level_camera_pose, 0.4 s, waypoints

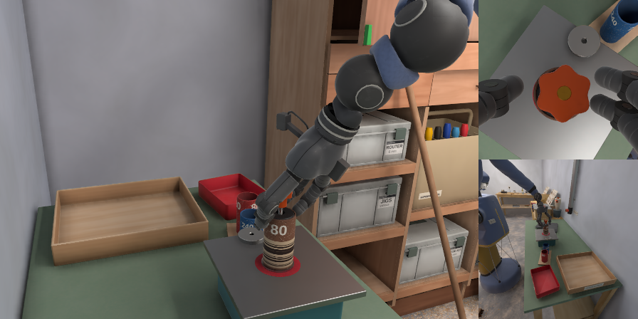R 74 324 651, -36 88 31, 64 -1 77, 67, tips 0 -46 173, 15 44 174, -15 44 175. Camera 1338, 1 34 94, 100 -2 0
R518581413464588531564499577067t500500500i500500500m500500500

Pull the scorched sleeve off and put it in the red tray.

R518585413439577518528500596067t500501500
